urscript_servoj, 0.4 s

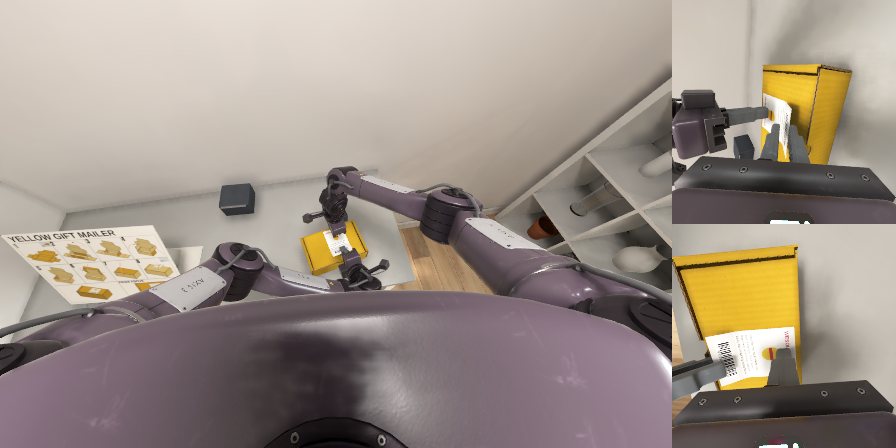R joints 52 6 -82 50 -66 -30 17, 483 -26 84, 0 0 -100, 96 30 0, 0. L joints 40 -4 -125 65 32 -88 14, 395 -53 92, 78 24 -57, -55 -17 -82, 12. Torso joints 909. Base. Camera 116 -6 841, 46 -3 -89, -7 -100 0
servoj([0.9148, 0.1012, -1.4293, 0.8670, -1.1486, -0.5261, 0.3032]) # right
rq_move(255) # right
servoj([0.6898, -0.0783, -2.1789, 1.1374, 0.5654, -1.5374, 0.2424]) # left
rq_move(227) # left
set_torso([0.909])
set_base([0.000, 0.000, 0.0000])

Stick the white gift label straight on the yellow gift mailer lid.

servoj([0.9114, 0.0951, -1.4339, 0.8506, -1.1370, -0.5224, 0.2938]) # right
servoj([0.7388, -0.1102, -2.2625, 1.2759, 0.6030, -1.6961, 0.2672]) # left
set_base([0.000, 0.000, 0.0001])
